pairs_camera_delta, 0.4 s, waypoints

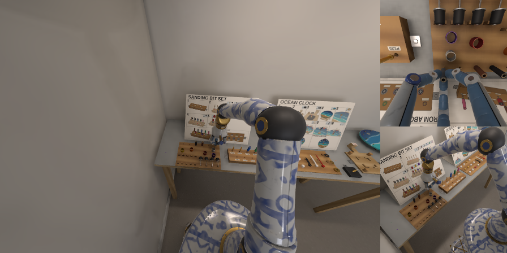R 165 98 792, -1 68 73, -82 -42 39, 8, tips 0 -12 146, 10 6 146, -11 6 146. Base. Camera 1542, 0 -69 -72

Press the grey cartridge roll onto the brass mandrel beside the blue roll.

position x=+44 y=-22 z=-47 rotation rx=-0.1 ry=+0.0 rz=+0.0 grip=-8 thumb thumb_x=+0 thumb_y=+4 thumb_z=-2 index index_x=-8 index_y=-3 index_z=-4 middle middle_x=+7 middle_y=-4 middle_z=-3 | base forward=+0 left=+0 turn_left=+0.0
